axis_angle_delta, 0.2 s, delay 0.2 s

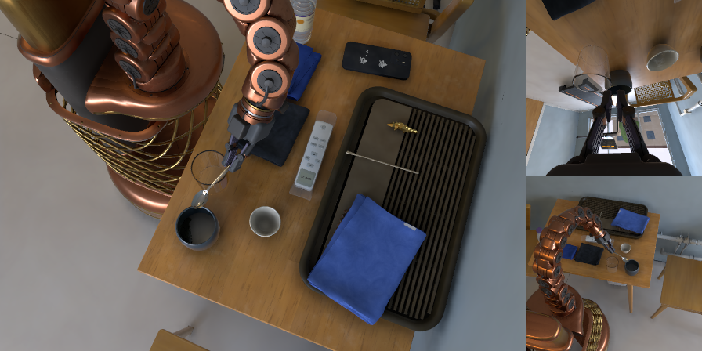R 382 -237 142, -18 -54 -82, 93 -37 4, 8. Camera 563 -518 999, -12 30 -94, 93 36 -1

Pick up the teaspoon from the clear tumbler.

position: 3.6 -2.9 0.9; rotation: 0.50 -0.21 -0.84 17.9; gripper: 0.0
